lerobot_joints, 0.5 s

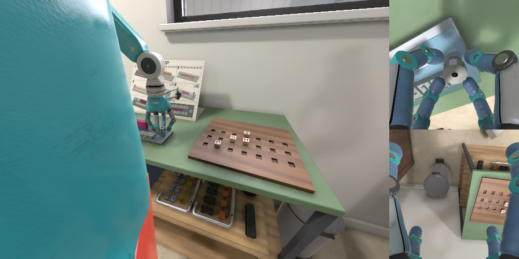R joints 99 38 -52 83 102 -115 -19, 450 -108 410, -1 0 -100, 0 100 0, 126, tips 0 -73 123, 72 0 123, 0 72 123, -72 0 123. L joints -8 110 -35 125 -98 43 -1, 228 509 50, 0 0 -100, 85 -53 0, 35, tips 0 24 123, 25 0 123, 0 -24 123, -24 0 123. Torso joints 472. Base. Head 60 30. Camera 122 78 290, 43 75 -50, 87 -50 0
{"right_j1.pos": 99.2, "right_j2.pos": 38.2, "right_j3.pos": -52.2, "right_j4.pos": 83.1, "right_j5.pos": 102.0, "right_j6.pos": -115.2, "right_j7.pos": -19.1, "right_grip.pos": 100, "right_thumb_x.pos": 0.0, "right_thumb_y.pos": -72.6, "right_thumb_z.pos": 123.2, "right_index_x.pos": 72.4, "right_index_y.pos": 0.0, "right_index_z.pos": 123.3, "right_middle_x.pos": 0.0, "right_middle_y.pos": 72.4, "right_middle_z.pos": 123.3, "right_ring_x.pos": -72.4, "right_ring_y.pos": 0.0, "right_ring_z.pos": 123.3, "left_j1.pos": -8.3, "left_j2.pos": 110.1, "left_j3.pos": -34.8, "left_j4.pos": 124.6, "left_j5.pos": -97.7, "left_j6.pos": 42.5, "left_j7.pos": -1.2, "left_grip.pos": 28, "left_thumb_x.pos": 0.0, "left_thumb_y.pos": 24.2, "left_thumb_z.pos": 123.4, "left_index_x.pos": 24.9, "left_index_y.pos": 0.0, "left_index_z.pos": 123.0, "left_middle_x.pos": 0.0, "left_middle_y.pos": -24.3, "left_middle_z.pos": 123.2, "left_ring_x.pos": -24.0, "left_ring_y.pos": 0.0, "left_ring_z.pos": 122.8, "t1.pos": 471.9, "forward.pos": 0.0, "left.pos": 0.0, "turn_left.pos": 0.0, "pan.pos": 59.9, "tilt.pos": 30.0}

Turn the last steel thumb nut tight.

{"right_j1.pos": 99.2, "right_j2.pos": 38.2, "right_j3.pos": -52.2, "right_j4.pos": 83.1, "right_j5.pos": 102.0, "right_j6.pos": -115.2, "right_j7.pos": -19.1, "right_grip.pos": 100, "right_thumb_x.pos": 0.0, "right_thumb_y.pos": -72.5, "right_thumb_z.pos": 123.2, "right_index_x.pos": 72.3, "right_index_y.pos": 0.0, "right_index_z.pos": 123.3, "right_middle_x.pos": 0.0, "right_middle_y.pos": 72.3, "right_middle_z.pos": 123.3, "right_ring_x.pos": -72.3, "right_ring_y.pos": 0.0, "right_ring_z.pos": 123.3, "left_j1.pos": -8.5, "left_j2.pos": 110.1, "left_j3.pos": -34.5, "left_j4.pos": 124.7, "left_j5.pos": -97.8, "left_j6.pos": 42.7, "left_j7.pos": 59.7, "left_grip.pos": 28, "left_thumb_x.pos": 0.0, "left_thumb_y.pos": 23.8, "left_thumb_z.pos": 122.9, "left_index_x.pos": 25.1, "left_index_y.pos": 0.0, "left_index_z.pos": 123.0, "left_middle_x.pos": 0.0, "left_middle_y.pos": -25.0, "left_middle_z.pos": 123.2, "left_ring_x.pos": -24.2, "left_ring_y.pos": 0.0, "left_ring_z.pos": 122.7, "t1.pos": 471.9, "forward.pos": 0.0, "left.pos": 0.1, "turn_left.pos": 0.0, "pan.pos": 59.9, "tilt.pos": 30.0}
